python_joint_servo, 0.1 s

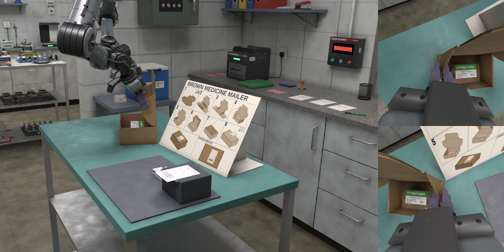R joints -20 37 -74 119 52 -47 14, 155 -94 175, 44 17 -88, 25 -97 -6, 10. L joints -17 51 -78 122 49 -44 28, 148 163 175, 45 -15 -88, -20 -98 6, 10. Torso joints 756. Base. Camera 129 -1635 560, 13 95 -29, 99 -13 1
right.servo_j([-0.350, 0.653, -1.293, 2.077, 0.914, -0.817, 0.238])
right.gripper.move(0.010)
left.servo_j([-0.299, 0.886, -1.360, 2.137, 0.850, -0.775, 0.489])
left.gripper.move(0.010)
torso.move(0.756)
base.move(0.000, 0.000, 0.000)

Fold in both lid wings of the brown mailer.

right.servo_j([-0.391, 0.560, -1.282, 2.040, 1.046, -0.788, 0.235])
left.servo_j([-0.346, 0.789, -1.346, 2.108, 1.002, -0.771, 0.467])
left.gripper.move(0.009)
